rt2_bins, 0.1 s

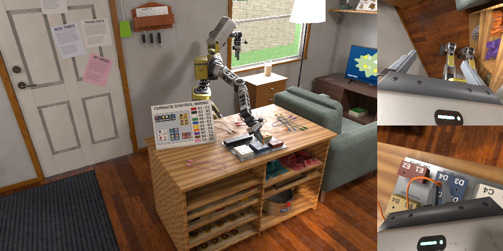R 302 -813 66, 48 -34 -81, -58 -81 0, 10. L 282 289 349, 0 0 -100, 0 -100 0, 110. Base. Camera -97 -2383 990, -4 89 -45, 100 2 -5

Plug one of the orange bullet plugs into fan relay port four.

0 128 128 124 128 128 128 255 128 128 128 128 128 128 0 128 128 128
